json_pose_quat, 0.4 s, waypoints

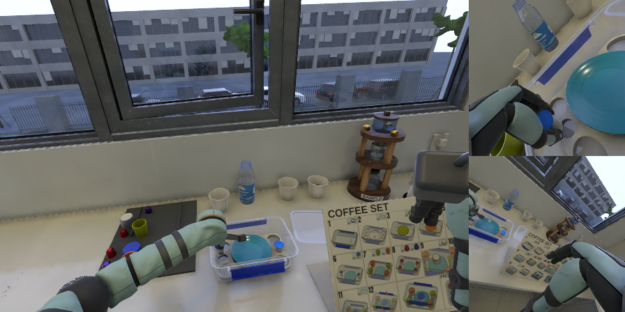R 363 -78 1213, 0 -1 -100, 100 0 0, 81, tips 13 -10 103, 18 89 104, 3 90 105. L 611 303 807, -1 -4 -100, -86 -50 3, 23, tips 13 -21 104, 18 -55 105, 3 -58 105. Base. Camera 153 36 1393, 83 36 -43, 38 -92 -5
{"right": {"position": [0.363, -0.078, 1.213], "rotation": [0.001, 0.707, 0.707, -0.003], "gripper": 0.081, "thumb": [0.013, -0.010, 0.103], "index": [0.018, 0.089, 0.104], "middle": [0.003, 0.090, 0.105]}, "left": {"position": [0.611, 0.303, 0.807], "rotation": [0.022, 0.866, -0.499, 0.005], "gripper": 0.023, "thumb": [0.013, -0.021, 0.104], "index": [0.018, -0.055, 0.105], "middle": [0.003, -0.058, 0.105]}, "base": [0.000, 0.000, 0.000]}

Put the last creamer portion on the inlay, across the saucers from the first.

{"right": {"position": [0.363, -0.078, 1.212]}, "left": {"position": [0.612, 0.297, 0.802], "rotation": [0.042, 0.865, -0.499, 0.022], "gripper": 0.008, "thumb": [0.012, -0.027, 0.103], "index": [0.018, -0.053, 0.104], "middle": [0.003, -0.055, 0.105]}}
